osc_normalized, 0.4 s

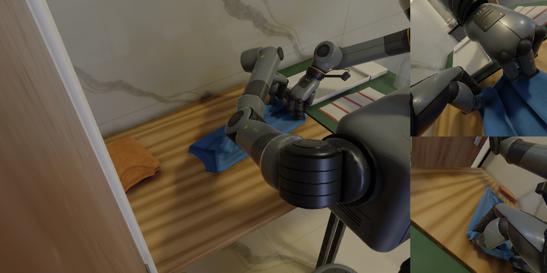R 502 -155 31, 0 7 -100, -8 99 7, 1, tips 15 34 124, 24 51 125, 6 53 125, -13 50 122. L 621 -145 31, -1 3 -100, -7 100 3, 0, tips 16 -35 124, 24 -52 125, 6 -52 125, -13 -48 121. Base. Camera -167 512 766, 69 -30 -66, -48 -87 -10

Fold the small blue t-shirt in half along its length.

[-0.002, 0.014, 0.111, 0.000, 0.000, 0.000, 1.00, 0.000, 0.000, 0.000, 0.000, 0.000, 0.000, 0.000, 0.000, 0.000, 0.000, 0.000, 0.000, 0.004, 0.014, 0.111, 0.000, 0.000, 0.000, 1.00, 0.000, 0.000, 0.000, 0.000, 0.000, 0.000, 0.000, 0.000, 0.000, 0.000, 0.000, 0.000, 0.000, 0.000, 0.000]
